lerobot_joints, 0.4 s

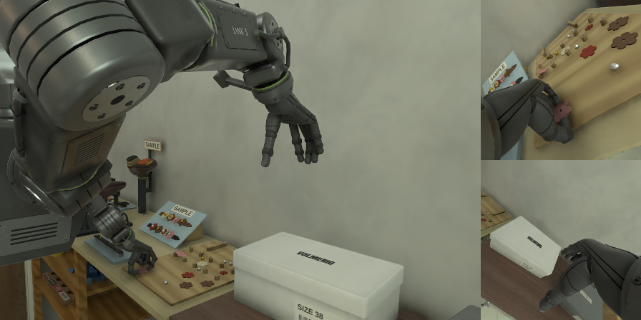R joints 37 121 -12 124 111 -64 26, 372 -372 419, 0 0 -100, 100 0 0, 81, tips 13 -10 103, 18 89 104, 3 90 105, -11 90 102, -24 88 86. L joints 72 55 -117 127 13 -70 106, 406 196 7, 0 0 -100, -99 -12 0, 18, tips 13 -18 90, 14 -59 90, 6 -37 60, -8 -34 53, -18 -33 48. Torso joints 759. Base. Camera -104 -767 494, 68 72 -13, 73 -68 2
{"right_j1.pos": 36.6, "right_j2.pos": 121.1, "right_j3.pos": -11.7, "right_j4.pos": 123.9, "right_j5.pos": 111.5, "right_j6.pos": -64.0, "right_j7.pos": 25.8, "right_grip.pos": 100, "right_thumb_x.pos": 12.5, "right_thumb_y.pos": -10.4, "right_thumb_z.pos": 103.3, "right_index_x.pos": 17.7, "right_index_y.pos": 89.0, "right_index_z.pos": 104.3, "right_middle_x.pos": 3.3, "right_middle_y.pos": 89.6, "right_middle_z.pos": 105.3, "right_ring_x.pos": -10.5, "right_ring_y.pos": 89.9, "right_ring_z.pos": 102.2, "right_little_x.pos": -23.7, "right_little_y.pos": 87.8, "right_little_z.pos": 85.8, "left_j1.pos": 71.5, "left_j2.pos": 55.2, "left_j3.pos": -117.3, "left_j4.pos": 126.8, "left_j5.pos": 13.3, "left_j6.pos": -70.2, "left_j7.pos": 105.6, "left_grip.pos": 22, "left_thumb_x.pos": 13.4, "left_thumb_y.pos": -17.7, "left_thumb_z.pos": 89.9, "left_index_x.pos": 14.3, "left_index_y.pos": -59.1, "left_index_z.pos": 90.4, "left_middle_x.pos": 5.7, "left_middle_y.pos": -36.9, "left_middle_z.pos": 59.9, "left_ring_x.pos": -8.1, "left_ring_y.pos": -33.5, "left_ring_z.pos": 53.2, "left_little_x.pos": -17.8, "left_little_y.pos": -32.5, "left_little_z.pos": 48.0, "t1.pos": 758.5, "forward.pos": 0.0, "left.pos": 0.0, "turn_left.pos": 0.0}

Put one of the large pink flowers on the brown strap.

{"right_j1.pos": 36.7, "right_j2.pos": 121.1, "right_j3.pos": -11.8, "right_j4.pos": 124.0, "right_j5.pos": 111.4, "right_j6.pos": -64.0, "right_j7.pos": 25.9, "right_grip.pos": 100, "right_thumb_x.pos": 12.5, "right_thumb_y.pos": -10.3, "right_thumb_z.pos": 103.3, "right_index_x.pos": 17.8, "right_index_y.pos": 89.0, "right_index_z.pos": 104.3, "right_middle_x.pos": 3.3, "right_middle_y.pos": 89.6, "right_middle_z.pos": 105.3, "right_ring_x.pos": -10.6, "right_ring_y.pos": 89.9, "right_ring_z.pos": 102.2, "right_little_x.pos": -23.7, "right_little_y.pos": 87.8, "right_little_z.pos": 85.8, "left_j1.pos": 80.8, "left_j2.pos": 64.2, "left_j3.pos": -117.6, "left_j4.pos": 132.3, "left_j5.pos": 20.8, "left_j6.pos": -67.0, "left_j7.pos": 97.5, "left_grip.pos": 15, "left_thumb_x.pos": 13.5, "left_thumb_y.pos": -20.8, "left_thumb_z.pos": 89.9, "left_index_x.pos": 14.2, "left_index_y.pos": -55.6, "left_index_z.pos": 90.5, "left_middle_x.pos": 5.7, "left_middle_y.pos": -36.9, "left_middle_z.pos": 56.3, "left_ring_x.pos": -8.1, "left_ring_y.pos": -33.5, "left_ring_z.pos": 50.3, "left_little_x.pos": -17.0, "left_little_y.pos": -32.5, "left_little_z.pos": 45.8, "t1.pos": 759.2, "forward.pos": -0.1, "left.pos": 0.2, "turn_left.pos": 0.0}
